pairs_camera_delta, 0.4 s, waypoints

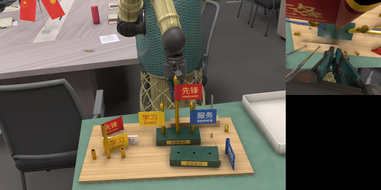R 132 3 1211, 9 87 48, -97 -3 23, 6. Base. Camera 765, -8 -87 -48

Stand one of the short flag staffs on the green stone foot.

position x=-1 y=-81 z=-50 rotation rx=+0.5 ry=+3.2 rz=+2.1 grip=-6 | base forward=+0 left=+0 turn_left=+0.0
